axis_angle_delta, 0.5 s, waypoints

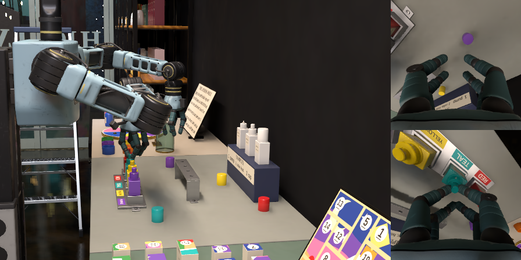R 297 115 112, 5 6 -100, -61 79 2, 6, tips 18 -13 129, 19 10 130, -19 5 130, -19 -5 129. L 451 295 150, 0 0 -100, 62 79 0, 28, tips 19 22 131, 19 -22 131, -19 -22 131, -19 22 131. Base. Camera 177 -1595 523, 18 96 -19, 98 -18 2

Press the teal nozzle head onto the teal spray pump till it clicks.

right position: 0.0 0.0 0.0; rotation: 0.58 -0.79 -0.21 0.3; gripper: 0.0; thumb: 0.0 2.3 -1.3; index: 0.0 -3.6 -2.7; middle: 0.0 -3.3 -2.5; ring: 0.0 3.2 -2.5
left position: 0.1 0.0 0.0; gripper: 2.8; thumb: 0.0 0.0 0.0; index: 0.0 0.0 0.0; middle: 0.0 0.0 0.0; ring: 0.0 0.0 0.0
